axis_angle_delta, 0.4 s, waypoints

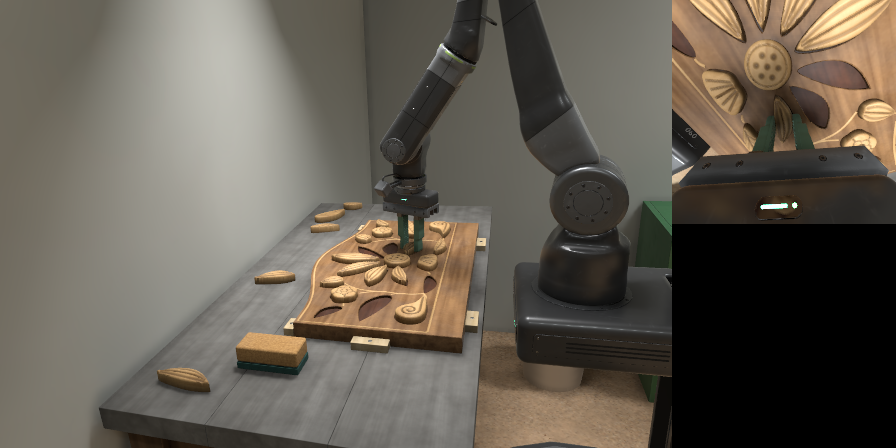R 383 -113 843, 0 0 -100, 92 -40 0, 24. Base. Camera 213 954 1259, 29 -90 -32, -96 -28 -7

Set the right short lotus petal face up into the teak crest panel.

position: 0.1 0.0 -0.3; rotation: -0.37 0.05 -0.93 0.8; gripper: 1.5
base: 0.0 0.0 0.0
